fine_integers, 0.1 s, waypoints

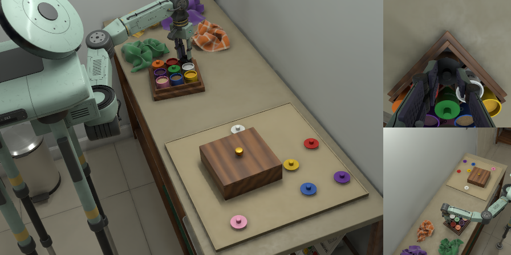R 648 446 92, 0 0 -100, 59 -81 0, 30. Base. Camera 214 -1371 1290, 17 74 -65, 94 -32 -12
64814,44601,9194,-29833,-9754,57,2968,0,0,0

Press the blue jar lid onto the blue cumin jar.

64840,44445,10491,-29799,-9988,11,3265,7,-38,-2
